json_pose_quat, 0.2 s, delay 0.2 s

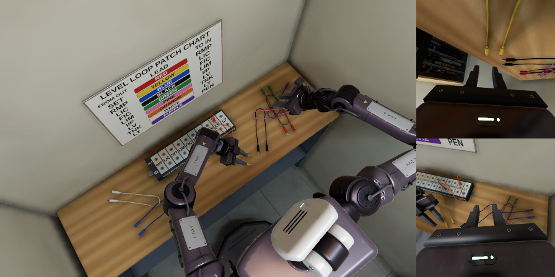R 498 -383 237, 67 25 -70, 34 -94 0, 29. L 423 -159 70, -49 -49 -72, 70 -71 0, 30. Base. Camera 140 148 1319, 34 -17 -93, -57 -82 -5
{"right": {"position": [0.498, -0.383, 0.237], "rotation": [0.069, -0.909, -0.161, -0.379], "gripper": 0.029}, "left": {"position": [0.423, -0.159, 0.070], "rotation": [0.142, 0.858, 0.352, -0.346], "gripper": 0.030}, "base": [0.000, 0.000, 0.000]}

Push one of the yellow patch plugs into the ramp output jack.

{"right": {"position": [0.497, -0.381, 0.237]}, "left": {"position": [0.422, -0.156, 0.070]}}
